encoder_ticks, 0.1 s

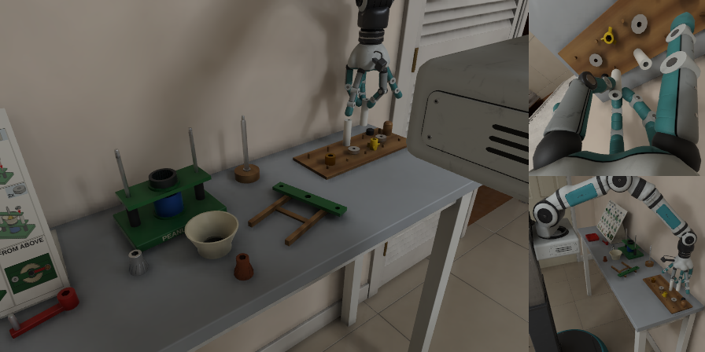R joints 25 59 75 0 45 -29, 641 -275 967, 0 0 -100, 100 6 0, 14, tips 0 -17 146, 100 -32 140, 8 11 146, -8 12 146, -99 -32 141. Torso joints 863. Base. Camera -6 458 1288, 74 -46 -49, -55 -83 -4
2336,2724,2903,2048,2562,1719,14,0,-17,146,100,-32,140,8,11,146,-8,12,146,-99,-32,141,863,0,0,2048

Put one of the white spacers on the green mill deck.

2308,2651,2961,2048,2579,1747,0,0,-7,140,100,-32,140,3,4,142,-3,5,142,-99,-33,140,863,0,0,2048
